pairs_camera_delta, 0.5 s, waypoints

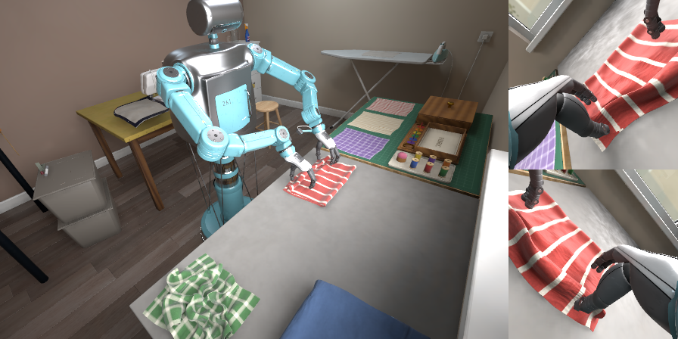R 201 50 1025, 7 81 58, 80 30 -52, 74, tips 15 4 125, 21 92 125, 4 93 125. L 337 -47 1146, 7 81 58, -71 -36 60, 56, tips 15 -14 125, 21 -83 126, 4 -87 125. Base. Camera 1461, -7 -81 -58

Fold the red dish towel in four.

R: position x=-7 y=-3 z=+11 rotation rx=+0.0 ry=+0.2 rz=+0.2 grip=-15 thumb thumb_x=+1 thumb_y=+14 thumb_z=-1 index index_x=+0 index_y=-11 index_z=+0 middle middle_x=+0 middle_y=-8 middle_z=+0 | L: position x=-11 y=+1 z=+5 rotation rx=+0.1 ry=+0.0 rz=+0.0 grip=+11 thumb thumb_x=+0 thumb_y=+8 thumb_z=-1 index index_x=+0 index_y=-4 index_z=-1 middle middle_x=+0 middle_y=+0 middle_z=+0
